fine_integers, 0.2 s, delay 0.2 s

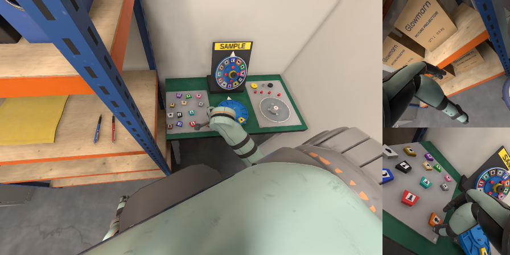R 343 -255 347, -1 0 -100, 91 -42 -1, 20, tips 13 17 104, 13 62 105, 5 36 62. L 177 244 81, 0 0 -100, -100 0 0, 81, tips 13 10 103, 18 -89 104, 3 -90 105. Base. Camera 100 -29 903, 39 -22 -89, -42 -91 4
34318,-25492,34698,-26475,-16879,104,1991,1265,1678,10432,1304,6225,10546,486,3634,6185,17693,24373,8077,22191,-22191,-45,8060,1275,1038,10330,1781,-8904,10426,343,-8953,10525,0,0,0

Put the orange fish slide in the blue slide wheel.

34288,-25583,34576,-26469,-16885,104,1990,1270,1660,10433,1294,6123,10541,481,3657,6142,17703,24390,8067,22192,-22192,-53,8060,1276,1029,10333,1781,-8899,10428,343,-8947,10526,-5,-2,2
